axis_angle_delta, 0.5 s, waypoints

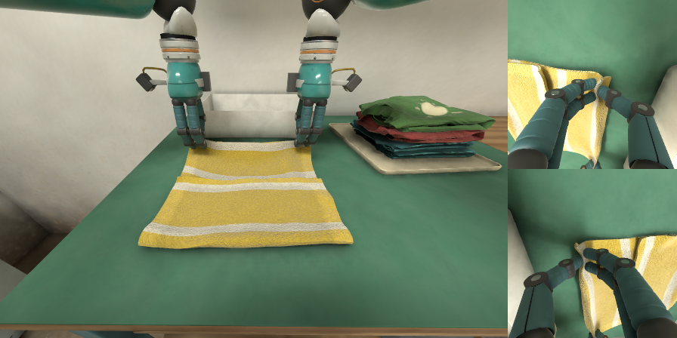R 530 -107 48, -7 0 -100, -100 -1 7, 0, tips 0 -22 143, 12 -5 144, -12 -5 144. L 525 122 50, -7 0 -100, 100 1 -7, 0, tips 0 16 144, 12 -1 146, -12 -1 146. Base. Head 0 36. Camera 194 0 215, 81 0 -58, 0 -100 0

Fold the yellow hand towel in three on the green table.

right position: -0.7 0.0 0.6; rotation: -0.07 -0.96 -0.26 0.9; thumb: 0.0 2.1 -0.9; index: 0.0 -1.4 -0.8; middle: 0.0 -1.5 -0.9
left position: -0.5 0.1 0.5; rotation: 0.11 -0.99 -0.05 0.6; gripper: 0.0; thumb: 0.0 -2.4 -1.2; index: 0.0 1.9 -1.1; middle: 0.0 1.8 -1.0
base: 0.0 0.0 0.0
head: 0.1 -0.1
